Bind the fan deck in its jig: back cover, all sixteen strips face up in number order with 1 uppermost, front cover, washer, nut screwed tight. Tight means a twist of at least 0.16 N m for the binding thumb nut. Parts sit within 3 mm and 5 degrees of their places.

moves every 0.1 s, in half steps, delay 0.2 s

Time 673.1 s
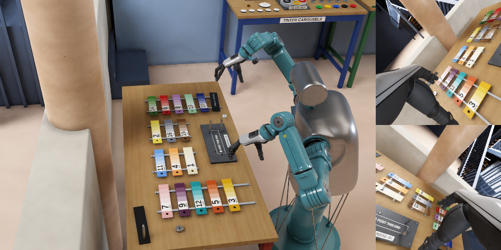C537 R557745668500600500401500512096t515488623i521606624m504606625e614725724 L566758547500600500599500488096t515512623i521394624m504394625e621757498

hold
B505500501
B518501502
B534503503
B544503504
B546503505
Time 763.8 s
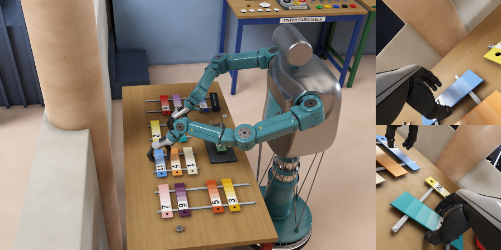C537 R498825672501600494402500482052t515513625i522580625m504580625e553767745 L477819608500600500599500515050t515486624i521421625m504421625e570766585

R499500496508498501500
R500500498506498501500
hold
hold
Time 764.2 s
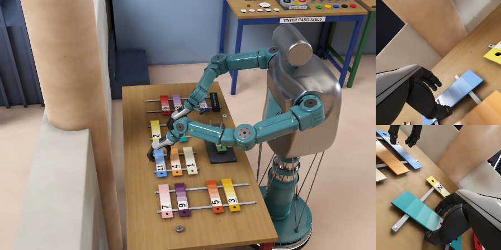C537 R497825672500600500402500481052t515513625i522580625m504580625e552767743 L477819608500600500599500515050t515486624i521421625m504421625e570766585

hold
R503500496500494500500
R503502492500488500500
R503502494500490500500
hold
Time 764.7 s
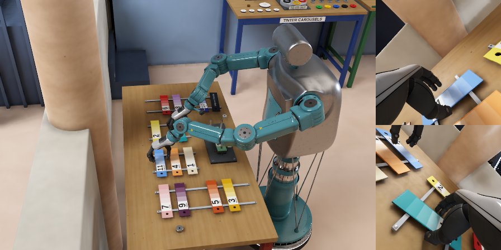C537 R498825671500600500403500477052t515513625i522580625m504580625e552767743 L477819608500600500599500515050t515486624i521421625m504421625e570766585

hold
Rt500504500i499497500m500497500
Rt500506500i499495500m500495500
Ri500495500m500495500
Rt500505500i500495500m500495500
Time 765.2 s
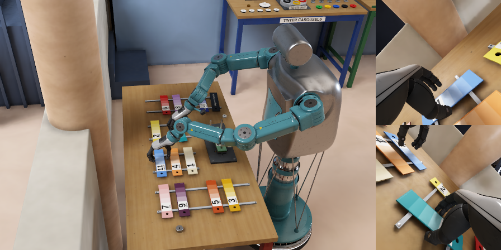C537 R498826671500600500403500475047t515516625i521578625m504578625e552767744 L477819608500600500599500515050t515486624i521421625m504421625e570766585

Rt500500499i500495500m500495500
Rt500502500i500498500m500499500
Rt501510498i500496499m500499499
Rt501517497i500493498m500498498
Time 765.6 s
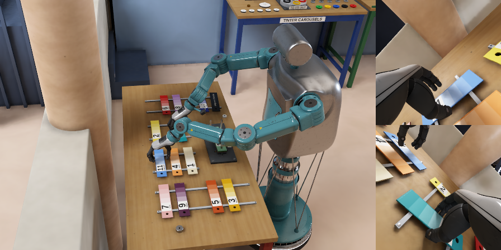C537 R498826671500600500403500475042t515516625i521574626m504574626e552767744 L477819608500600500599500515050t515486624i521421625m504421625e570766585

Rt501517496i500491498m500496498
Rt501516497i500489498m500494499
R500496500m500493499
R500484500
